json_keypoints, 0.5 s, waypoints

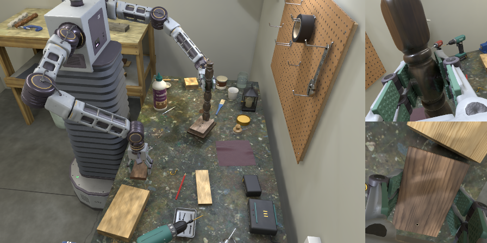R 437 -559 888, 1 1 -100, -100 1 -1, 75. L 728 -167 1130, 19 -98 0, -98 -18 -2, 38. Camera 722 -1436 1914, -8 77 -63, 99 11 1
{"right": {"points": [435.5, -559.3, 1007.6, 484.8, -559.2, 888.2, 389.3, -557.9, 887.1]}, "left": {"points": [705.4, -49.2, 1129.5, 699.0, -172.6, 1129.2, 756.3, -161.8, 1130.2]}}

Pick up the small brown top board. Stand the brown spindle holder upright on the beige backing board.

{"right": {"points": [416.1, -671.9, 1010.0, 451.1, -650.6, 890.3, 383.5, -693.3, 889.7]}, "left": {"points": [705.2, -49.3, 1130.3, 707.8, -170.9, 1130.3, 747.3, -163.5, 1130.9]}}
